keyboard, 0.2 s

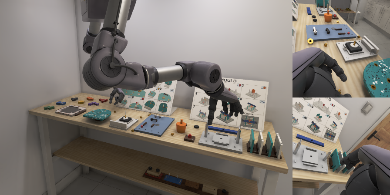R 287 290 737, 11 99 8, 80 -14 59, 96, tips 15 -12 123, 26 105 124, 5 106 125, -16 106 122, -40 102 103. L -215 442 1346, -41 75 -52, -87 -14 47, 13, tips 15 -27 124, 22 -66 125, 5 -43 74, -11 -40 66, -27 -38 60. Base. Camera 511, 1 28 96, 100 -2 0

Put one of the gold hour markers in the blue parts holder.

L> a1 f4 w1 q8
